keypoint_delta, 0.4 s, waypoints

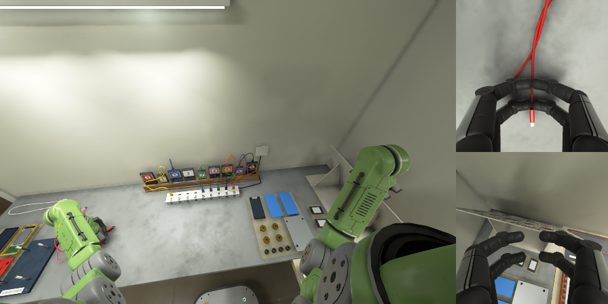R 538 476 327, 59 76 26, 40 0 -92, 21, tips 19 -18 131, 18 18 130, -18 18 131, -18 -18 130. L -606 801 247, 0 100 0, -65 0 76, 0, tips 18 6 133, 18 -7 132, -18 -7 131, -18 8 131. Base. Camera 802, 0 69 72, 100 0 0

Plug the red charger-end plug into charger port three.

R500500500498500504502500496t500500500i500500500m500500500r500499500 L500485501496500503502500496t500490492i500514490m500514492r500487491 B500500500
